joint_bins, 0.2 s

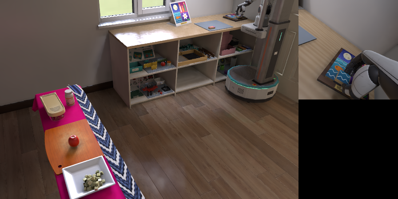R joints 30 15 123 58 31 -98, 568 -159 68, 0 9 -100, 100 9 1, 35, tips 21 39 176, 33 95 178, 9 95 178, -14 61 79, -31 60 72. Torso joints 486. Base. Camera -2009 2561 1005, 74 -39 -54, -46 -89 1

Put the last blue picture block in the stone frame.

128 130 127 127 129 128 37 128 128 128 128 128 128 128 128 128 128 128 128 128 128 128 128 128 128 128
